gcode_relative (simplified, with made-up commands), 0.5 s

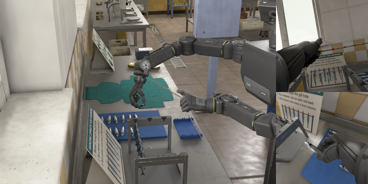R 573 -286 163, -28 56 -78, 93 -2 -36, 13, tips 13 26 104, 20 52 105, 6 52 105, -9 35 47, -19 35 43. L 509 27 286, 60 -60 -53, -73 -13 -67, 0, tips 45 -84 65, 19 -39 47, 4 -37 45, -10 -36 41, -24 -37 43. Base. Camera 1015 1214 890, -25 -89 -39, -96 28 -2

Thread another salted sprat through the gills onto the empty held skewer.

T1 G91 G1 X-7.5 Y9.2 Z57.7 A30.5 B-4.0 C0.4 S0.0
T2 G91 G1 X0.0 Y-0.4 Z0.0
